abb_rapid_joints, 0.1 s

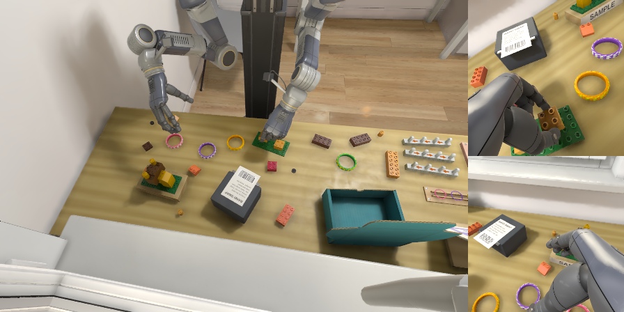R joints 80 -12 -38 129 40 -101 -10, 352 -202 951, 6 57 -82, 99 -10 0, 96, tips 15 -12 123, 21 106 124, 4 106 125, -13 107 122, -28 104 102. L joints 17 -31 -23 118 15 -58 -16, 304 54 811, -9 -28 -96, -96 28 1, 15, tips 16 -25 124, 16 -67 125, 6 -45 62, -10 -42 56, -22 -41 51. Torso joints 617. Base. Camera 796 74 1521, -48 -14 -87, -16 98 -7
T_ROB_R: MoveAbsJ [79.9,-11.8,-38.2,129.3,40.4,-100.7,-10.3], vmax, fine, tool0;
T_ROB_R: g_MoveTo 96.0;
T_ROB_R: Set_thumb [15.0,-12.0,123.1];
T_ROB_R: Set_index [21.1,105.7,124.2];
T_ROB_R: Set_middle [4.0,106.3,125.3];
T_ROB_R: Set_ring [-12.5,106.7,121.6];
T_ROB_R: Set_little [-28.1,104.4,102.2];
T_ROB_L: MoveAbsJ [17.4,-30.6,-22.7,118.0,14.8,-58.0,-16.0], vmax, fine, tool0;
T_ROB_L: g_MoveTo 15.4;
T_ROB_L: Set_thumb [15.7,-25.4,124.1];
T_ROB_L: Set_index [15.7,-66.9,125.5];
T_ROB_L: Set_middle [6.2,-44.7,62.5];
T_ROB_L: Set_ring [-9.8,-42.4,55.8];
T_ROB_L: Set_little [-21.9,-41.3,50.9];
Set_torso [616.8];
Set_base [0.0,0.0,0.0];

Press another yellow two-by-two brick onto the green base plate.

T_ROB_L: MoveAbsJ [16.9,-31.5,-22.5,115.8,15.1,-54.9,-17.0], vmax, fine, tool0;
T_ROB_L: g_MoveTo 0.4;
T_ROB_L: Set_thumb [17.1,-38.4,121.1];
T_ROB_L: Set_index [17.2,-54.5,122.4];
T_ROB_L: Set_middle [6.2,-44.8,62.5];
T_ROB_L: Set_ring [-9.9,-42.6,55.6];
T_ROB_L: Set_little [-21.6,-41.3,50.9];
Set_base [0.0,-0.1,0.0];
